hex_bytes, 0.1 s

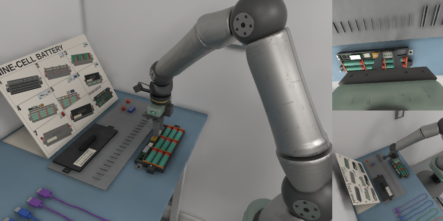R 12 546 717, 0 100 0, 37 0 93, 27. Camera 1379, 4 54 84, 100 -8 0

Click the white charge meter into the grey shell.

800800800800800800AA5
